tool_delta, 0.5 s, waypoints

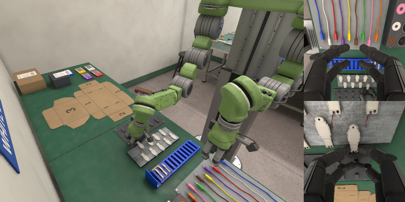R -63 611 527, -18 96 21, -76 0 -65, 10, tips 19 -13 146, 18 13 146, -18 6 143, -18 -6 143. L 225 472 337, 0 100 0, -75 -1 -66, 18, tips 18 17 146, 18 -17 147, -18 -16 146, -18 17 146. Base. Camera 636, 1 59 81, 100 -2 0

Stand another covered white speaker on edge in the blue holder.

R501499482499500490490t500512495i500483493m500493496r500508496 L500500500500500500501t500501501i500500500m500500500r500500500 B500500500
